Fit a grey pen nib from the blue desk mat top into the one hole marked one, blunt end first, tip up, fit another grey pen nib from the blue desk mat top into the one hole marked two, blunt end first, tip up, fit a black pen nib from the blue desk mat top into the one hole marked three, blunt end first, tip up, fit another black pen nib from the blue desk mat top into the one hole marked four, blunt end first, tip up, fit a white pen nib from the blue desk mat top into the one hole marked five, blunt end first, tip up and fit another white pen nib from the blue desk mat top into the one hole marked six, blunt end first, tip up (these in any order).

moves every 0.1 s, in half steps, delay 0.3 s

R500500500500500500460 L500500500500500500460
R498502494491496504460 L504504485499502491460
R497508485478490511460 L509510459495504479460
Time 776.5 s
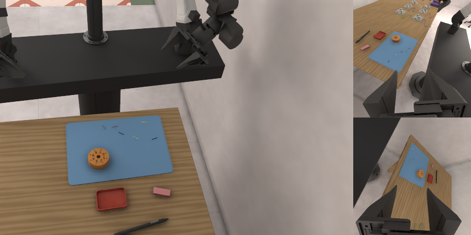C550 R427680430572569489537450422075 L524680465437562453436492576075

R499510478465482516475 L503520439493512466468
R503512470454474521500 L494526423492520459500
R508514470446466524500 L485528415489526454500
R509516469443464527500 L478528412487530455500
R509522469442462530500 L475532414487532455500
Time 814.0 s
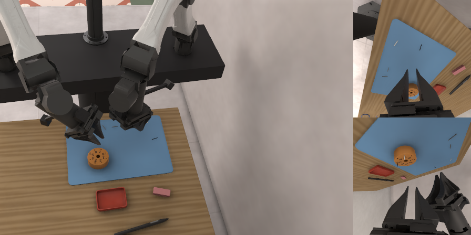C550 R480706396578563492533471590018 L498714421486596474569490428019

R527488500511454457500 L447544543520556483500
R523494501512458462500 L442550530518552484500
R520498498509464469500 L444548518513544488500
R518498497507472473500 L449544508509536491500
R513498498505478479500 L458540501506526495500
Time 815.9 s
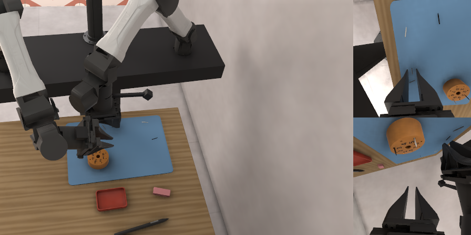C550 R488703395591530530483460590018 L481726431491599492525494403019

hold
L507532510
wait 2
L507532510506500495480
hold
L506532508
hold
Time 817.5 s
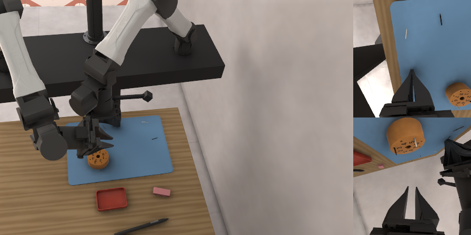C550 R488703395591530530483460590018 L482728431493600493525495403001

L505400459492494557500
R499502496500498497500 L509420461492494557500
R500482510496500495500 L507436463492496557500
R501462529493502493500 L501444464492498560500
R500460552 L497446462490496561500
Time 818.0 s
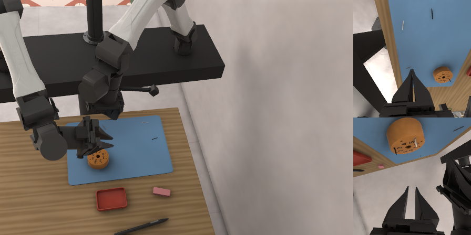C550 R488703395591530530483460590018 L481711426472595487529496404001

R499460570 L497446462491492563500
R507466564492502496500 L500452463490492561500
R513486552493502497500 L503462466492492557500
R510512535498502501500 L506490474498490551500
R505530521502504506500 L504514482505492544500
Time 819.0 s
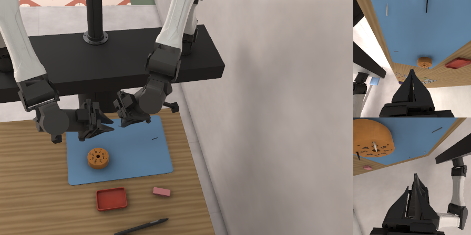C550 R487703408591529530483460590018 L489705415430568478541513410001

hold
hold
hold
R499508506504500502500 L486482488493504510500
R497500507 L478468486487510517500
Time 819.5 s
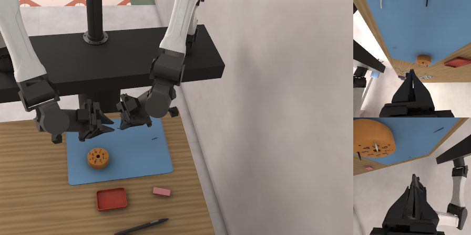C550 R488703408591529530483461590018 L489705413425562477541516410001

R498498504501500502500 L472462486485512521500
R501496502499500498500 L471462487484512522500
L476466488
R503496500
L491484494493504507500
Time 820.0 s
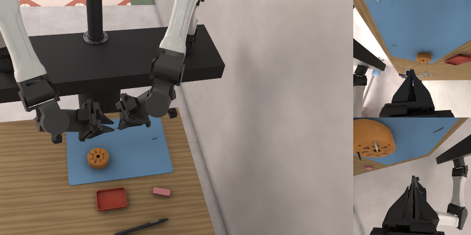C550 R488703408591529530483461590018 L487703412423559477539515409001

L499492498497502502500
hold
hold
R503496500499500498482 L502494499498500501500
hold
hold
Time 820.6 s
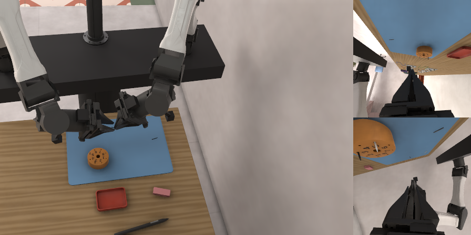C550 R488703408591529530483461590018 L485700411419554477535513407001

hold
hold
hold
L502494499498500501527
hold
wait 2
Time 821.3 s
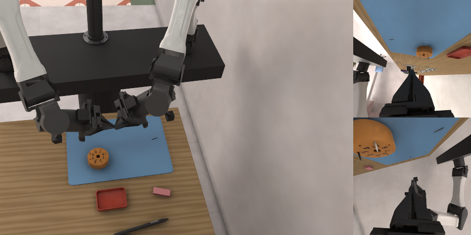C550 R488703407591529529483461590000 L485700411419554477535513407001

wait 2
R499492498500502500500 L510492503502498499500
R493484493500506503500 L525490507504492495500
R485482486500514510500 L545492507509482491500
R475486476500526520500 L567500501514468485500
R472488471497536530500 L580508484516454478500
R471492467493544537500 L577522464520446473500
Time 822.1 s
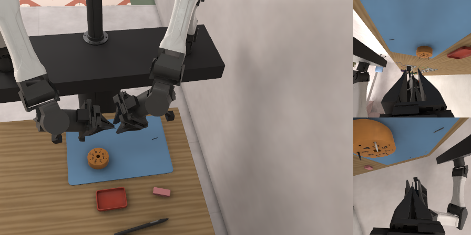C550 R488703407591529529484461591000 L485700411419554477536514408028

R469502468492550543500 L565530450522442472500
R469514471492552547500 L548532448520442470500
R470516470491554546500 L539532442520442470500
R478510466490554544500 L539540445520442470500
R480504462488554541500 L539546452525442470500
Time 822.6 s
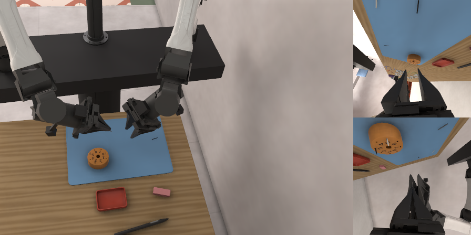C550 R485701402590542512504464593000 L495703408432565466556516418028

R481498460487554539500 L538546453525442470500
R478508459488554541500 L536544454525442470500
R477528462490554544500 L536544454522442469500
R480536462490552544500 L533546457522442469500
R485540462489552543500 L529546459522444469500
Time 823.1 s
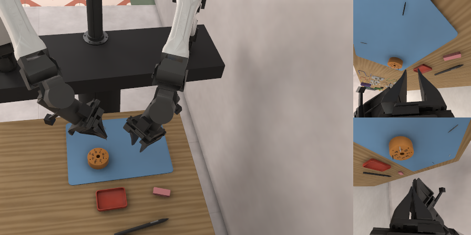C550 R482704397578561487535474590001 L501707398453576455578512439028

R490548463491548539500 L524546458522448472500
R495556466493542535500 L521542460520454476500
R498560474494534529500 L517538465515460479500
R502562479494526522500 L513534473513468483500
R501560487496520515500 L510530483511476487500
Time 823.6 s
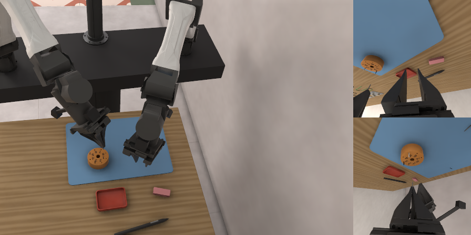C550 R481708392558574466560490579001 L504711387478584451593503464028

R496558498498514511500 L506526491510482490500
R497544500499510506500 L502522496
R498532501
R498524504500504503500
hold
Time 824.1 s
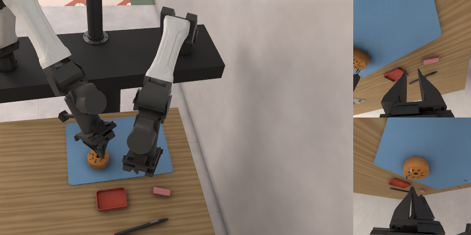C550 R480718391544580459569499572001 L506714381491587451597498478028

R497524507
R497516507504504502500 L498518504
R497504507504506499500
R497498507506506498500
R497496507
R501496504503504498500
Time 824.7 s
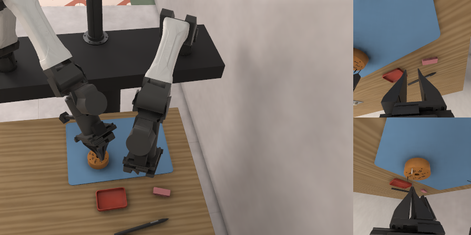C550 R480719390543579457571500571001 L506714381492588452598497480028

R503494500500500497500
R506492498
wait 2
R506492498500504497500
R506492501501506494500
R504492499502504496500
R504492499500502497500
R503492498499500498500
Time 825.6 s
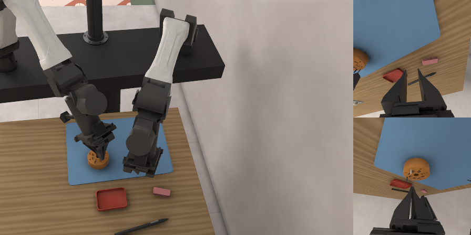C550 R480719390543580457572498570001 L506714381492588452598497480028

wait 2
R500510503501500502500
R497526507505500504500
R496532508506500505500
R495538506
R493542507507500507500
R493540507507500507500
R494540509507500507500
R493540510
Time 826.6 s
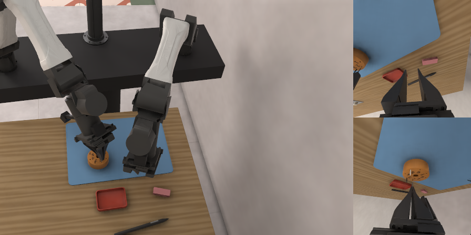C550 R480719391543580458572498569001 L506714381492588452598497480028

R493536510507500507500
R494528509506500505500
R495516506504500502500
R498502504501500502500
R498500504500500500500
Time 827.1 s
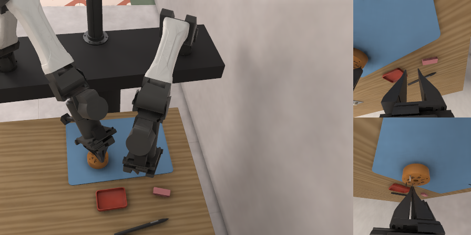C550 R480723391541581459572498569001 L506714381492588452598497480028

hold
hold
R498500504500500500513 L498518504503498498488
hold
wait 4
R497496502 L499514506503500498500
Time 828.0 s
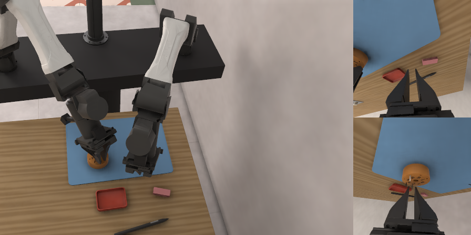C550 R480723391542581459572498569014 L506714381492588452598497479016

R499478498496498501500 L496488515502514496500
R498456494490496500500 L492462526499530496500
R494432495479490505500 L487452539497546492500
R492408499467482509500 L483446555495558489500
R496394501454476508500 L476440559492562489500
R500396507447470509500 L473444559492564489500
R495416514445468513500 L474458556492564489500
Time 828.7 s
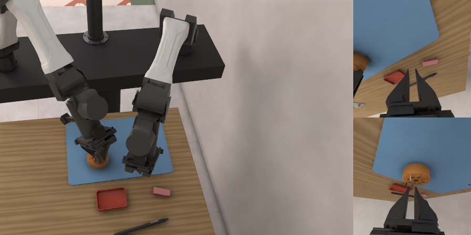C550 R479722391541581458572499570014 L506715383491589454596496474016

R491436514442466515500 L479474560495562486500
R488448514441466518500 L486490562497562485500
R487452517439466517500 L488496565499562486500
R492452516437466516500 L487496564498562487500
R495452514436466514500 L483494565498562487500
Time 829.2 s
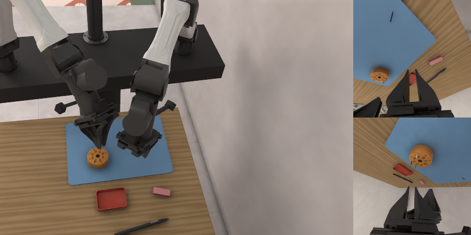C550 R479707393546571446561519577014 L504709394485590459583490445016

R495456514437466511500 L481490563496562488500
R495460514437468511500 L481490566496562488500
R495462516435468510500 L481494563496562488500
R497464520435468510500 L483498562496560488500
R500478520437466511500 L482504560496560488500
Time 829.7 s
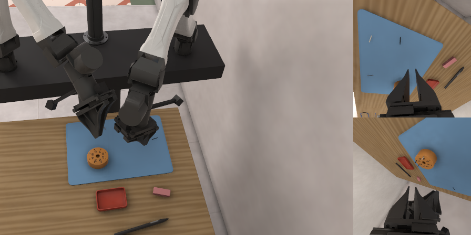C550 R477704398551560438541546578014 L503713408483594470562486422016

R501490519439466512500 L481506559496560488500
R501492519438468510500 L483508559496558488500
R501496522440468509500 L487508557495556486500
R501508529444466511500 L490510551493552487500
R500512534449466512500 L494514546493546487500
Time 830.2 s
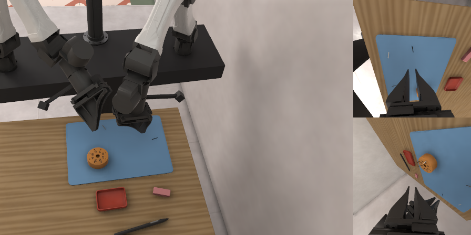C550 R474705404558547434521570568014 L501716421483596478534485407016

R500514530455468510500 L498524538495538489500
R500516527464472509500 L501532529497530490500
R499516523470478507500 L504536519500520490500
R499512518479482505500 L505534511501514492500
R503504515484486502500 L505528504
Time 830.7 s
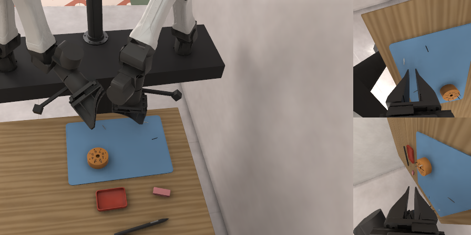C550 R472712410566537435502586551014 L500721433485598486506487401016

R505498511
R506496508492492499500 L506526505
hold
hold
hold
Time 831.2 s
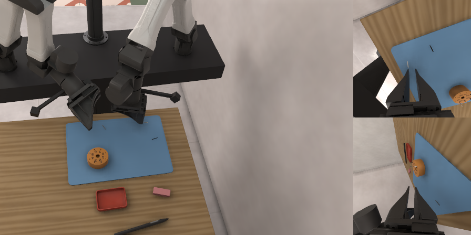C550 R470716412569534437494590542014 L500724435487598487499487401016

L504522519510502497500
L505528531519500499500
L507532527518500497500
L510534520515500494500
L508532514
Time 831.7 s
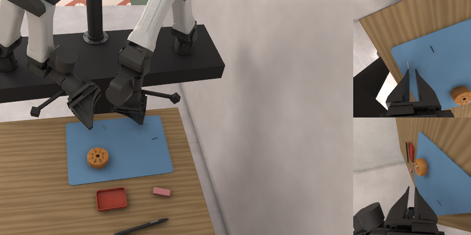C550 R471715412570532437494591540014 L500725435487598488498487401016

L507528510508500494500
L507526510508500494500
hold
hold
L507526510508500494484
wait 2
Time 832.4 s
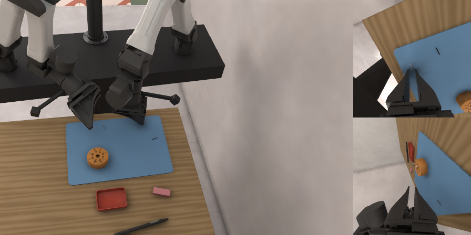C550 R471715412570532437495591540014 L501728437488599492498492400015

hold
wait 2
L503496515504496499500
L502472516505492504500
L498466514512480506500
L495464511520466508500
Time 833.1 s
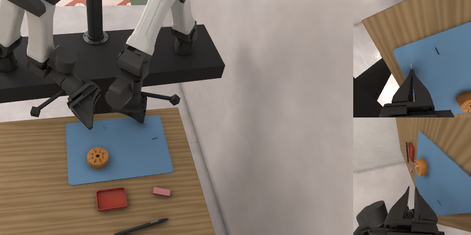C550 R471715412570532437494591540014 L501728437489599492498492400001

L489458495525454511500
L485456476527444513500
L488472474531440512500
L495490484536440509500
L498498494540440508500
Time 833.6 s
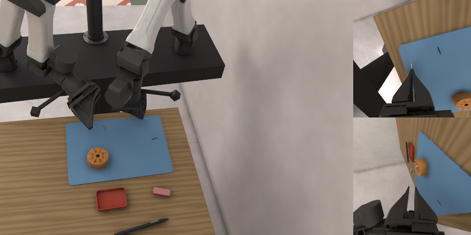C550 R471715412570532437494591540014 L500723436486599496509497400001

L496496495540440508500
L493492490539440509500
L491492487537438510500
L491494487537438510500
R504508509 L492498489538438512500
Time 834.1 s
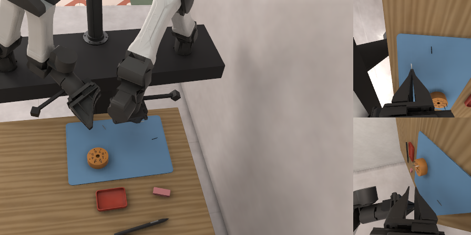C550 R471715412570532437494591540014 L499719429479598503539511409001

R516518508503502508500 L492500489538440512500
R533526508505510511500 L491500487538440512500
R571520510 L488500484537440513500
R605512512503508508500 L486498481537438513500
R617508511502504503500 L485498479537438513500
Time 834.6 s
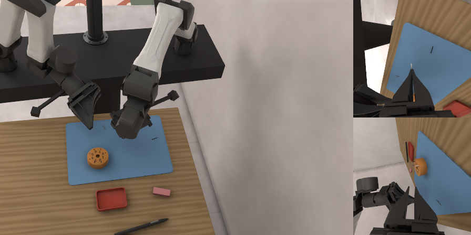C550 R471716413570533437494591540014 L498718423471595509564526427001

R609508510502502503500 L485498479537438513500
R586518499504502505500 L486498481538440515500
R563524489502502506500 L487498482538440515500
R540526483 L486496481536440516500
R521526485500500507500 L486496478536440516500
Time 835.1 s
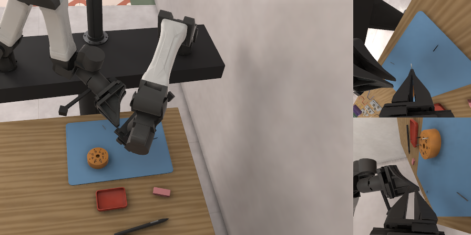C550 R491713415571530437496592539014 L497717416461592511580539455001

L485498469530440518500
L482498461527440517500
L484496465526440518500
L484490467524442520500
L488476469519448519500
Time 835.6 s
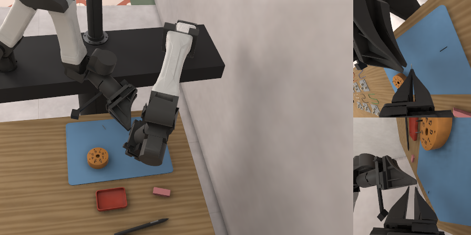C550 R498715413571531437496592540014 L496716411451587510586550487001

L490464475513454518500
L492460486511462515500
L490454490505470514500
L490450493
L488452494
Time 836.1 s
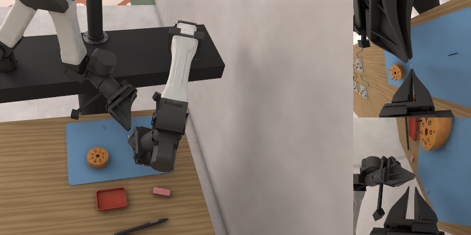C550 R498715413571531437496592540014 L495715408444582506582555515001

L490460497
L492468496495494506500
hold
hold
R500496493497504500500 L493478510505498506500
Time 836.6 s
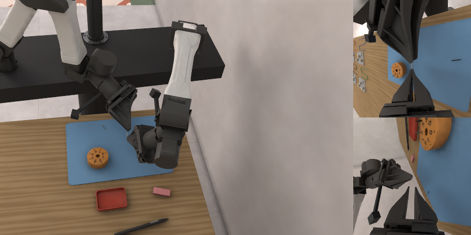C550 R498715413571531437496592540014 L494713408441580503578557526001

R497482490495508494500 L493480525512500506500
R496478491 L493482527514500505500
hold
R501484494496504495500 L496488515507500503500
R503488498498500497500 L500492503501500502500
R504490499
hold
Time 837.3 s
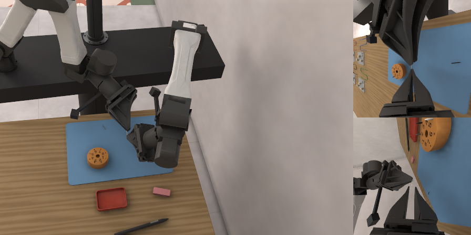C550 R497715412570530435496592539014 L494712410440580505578556529001

hold
R503490498499500498486
hold
hold
hold
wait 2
